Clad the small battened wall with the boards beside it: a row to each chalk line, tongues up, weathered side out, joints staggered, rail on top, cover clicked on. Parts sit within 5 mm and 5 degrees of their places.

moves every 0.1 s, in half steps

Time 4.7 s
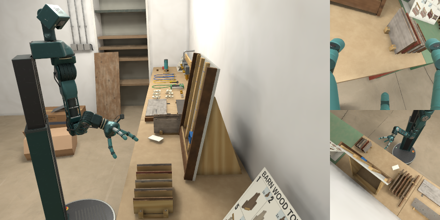C520 R444652534568553449444493418148t500416653i573542653m427542653e359653594

hold
R506498515503498503500t500506500i495497500m505497500
R515492539508494506500t500512500i490494500m510494500
R523486562513490509500t500511500i490494500m510494500
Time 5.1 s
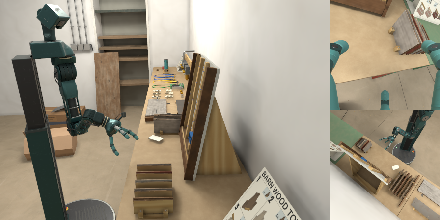C520 R446651540568557453446495416134t500425653i565538653m435538653e360653593

R530484579515490510500t500509500i491495500m509495500
R534482586518488512500t500506500i491495500m509495500
R534482588518488514500t500505500i491495500m509495500
R532484589516488514500t500505500i491495500m509495500
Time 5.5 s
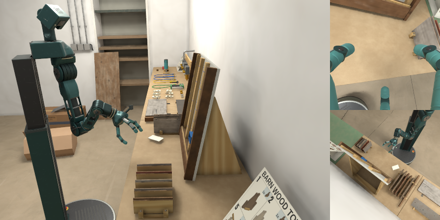C520 R453648559565568467454501411112t500433653i554531653m446531653e366652591

R531484591516488512500t500507500i491495500m509495500
R531484591516490512500t500508500i491495500m509495500
R531486589515492510500t500508500i490494500m510494500
R529488585513492511500t500508500i490494500m510494500
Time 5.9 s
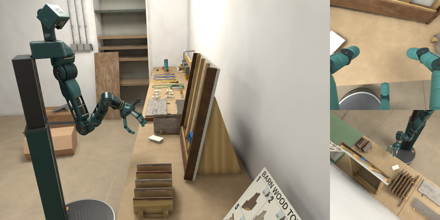C520 R460645579560577479459507409088t500443653i543525653m457525653e375650591

R525490576511492509500t500508500i490494500m510494500
R516492552508496506500t500508500i489494500m511494500
R506496521t500509500i489494500m511494500
R501498504t500512500i489494500m511494500
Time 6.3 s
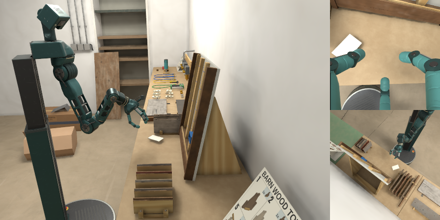C520 R463644588557580483461509408062t500453653i531518653m469518653e380648593

Rt500512500i493496500m507496500
Rt500513499i495497499m505497499
Rt500513499i496498499m504498499
Rt500506498i491495497m509495497 B502500497
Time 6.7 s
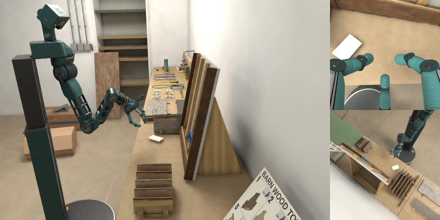C520 R463644588558580484461509408040t500470652i524514652m476514652e380648593

Rt500519492i473484486m527484486 B506500488
Rt500503501i500500501m500500501 B512500476
R502502499t500510498i491495496m509495496 B518499463
R504502499t500494504i514508506m486508506 B524499452
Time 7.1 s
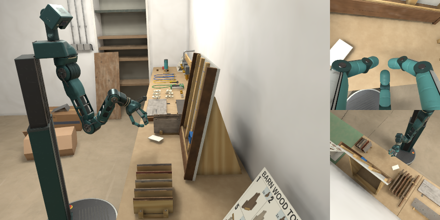C520 R467644579556580479454509412015t500480650i512507648m488507648e385649592

B529499444
B533498437
R501502498 B536498429
Ri502501501m498501501 B538497426
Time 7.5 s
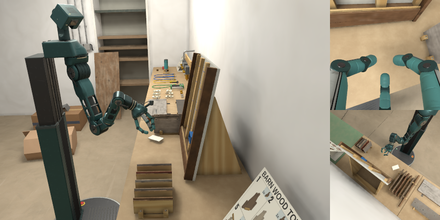C520 R476644558551580468437509423035t500474652i522513652m478513652e397649586

B539497423
R499500498 B539497423
B539497426
B537497428
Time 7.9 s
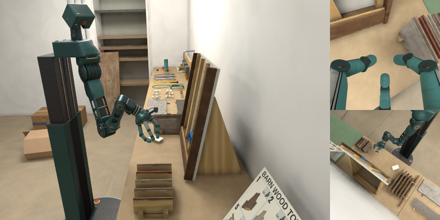C520 R481644531542580457421509439036t500474652i523513653m477513653e410649577

B534498433
B531498441
R498498501 B527498449
B522499458
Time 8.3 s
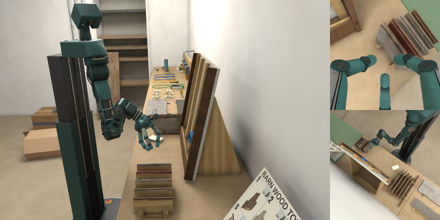C520 R480644510534580451412509454036t500474652i523513653m477513653e419648568

B516499470
R499498502 B510499481
B503499491
R499498504 B500499493
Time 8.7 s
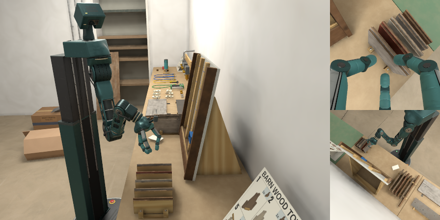C520 R480644505531580449409509458036t500474652i523513653m477513653e422648564

B499499484
R498500501 B500499470
B500499459
B501499450
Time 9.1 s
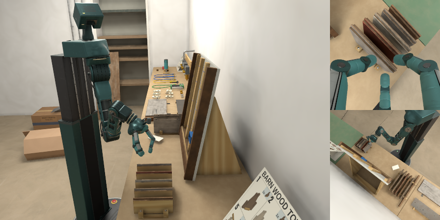C520 R471644497526580446406509467036t500474652i523513653m477513653e420649562

R499500498 B501499442
B500499434
B500499429
R498500499 B500499425
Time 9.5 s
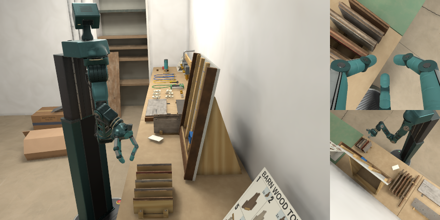C520 R449644482515580442401509487036t500474652i523513653m477513653e413648556

B500499423
B500499422
B500499423
B500499427
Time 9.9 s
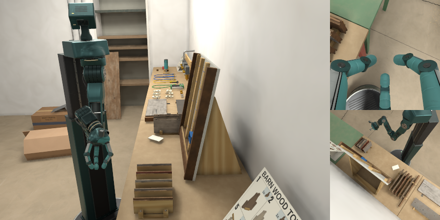C520 R422644470501580440401509510036t500474652i523513653m477513653e404648551

B500499432
B500499438
B499499446
R502500501 B499499455
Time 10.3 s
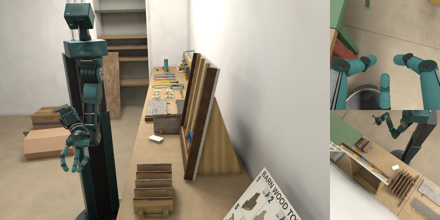C520 R399644466491580441404509528036t500474652i523513653m477513653e395648549

B499499465
B500499476
B500499488
R504500499
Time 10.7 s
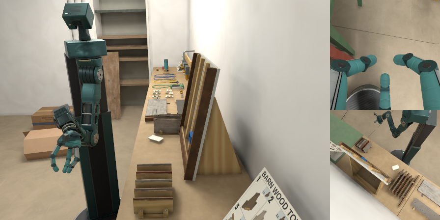C520 R391644466487580442406509534036t500474652i523513653m477513653e392649549

hold
hold
hold
hold
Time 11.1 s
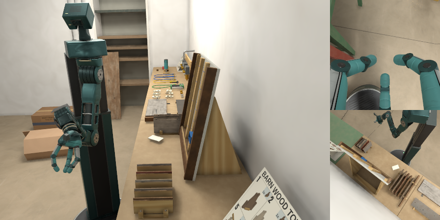C520 R392644466487580442406509534036t500474652i523513653m477513653e392649549

hold
R528500490502500499500 B500500500
R557502482503500497500
R581502476505500496500
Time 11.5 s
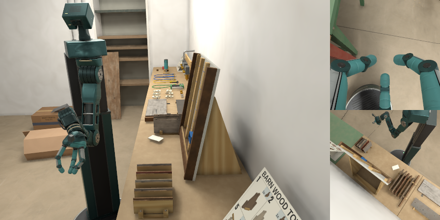C520 R400644464488581443406510534036t500474652i523513653m477513653e394648547

R592502473507502496500
R598502473509502495500
R601502475509502494500
R601502475511502493500
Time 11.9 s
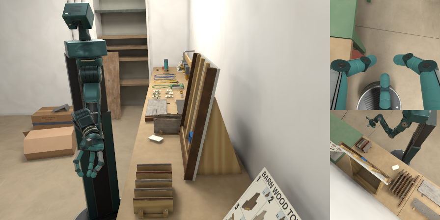C520 R422645458490586449407511536036t500474652i523513653m477513653e403645540

R599502477513502494500
R600502479517502495500
R602504480521502494500
R601504481525504493500
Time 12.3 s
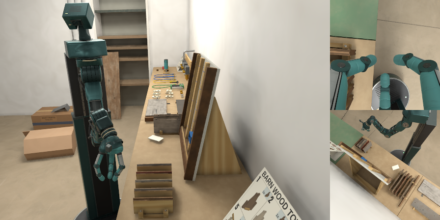C520 R444646454492592463409508540036t500474652i523513653m477513653e414639530

R600506485529506492500
R594508489531506493500
R590510494531504493500
R583516500533504493500
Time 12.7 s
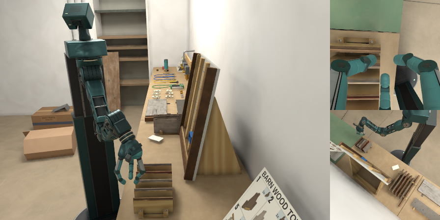C520 R464648452495599486411502545036t500474652i523513653m477513653e425627520

R577522508533506493500
R570528514534506495500
R565532518530504496500
R553530519526504495500
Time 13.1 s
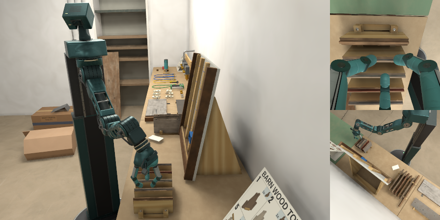C520 R479654456498599511413493548036t500474652i523513653m477513653e433616514

R540526518519504495500
R522514511510502497500
hold
hold
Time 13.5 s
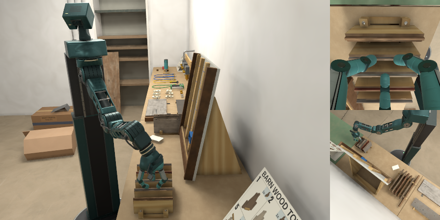C520 R483657458500599517413491549036t500474652i523513653m477513653e435612512

R498500501
R500504500
R499518498502500499500
R499532498
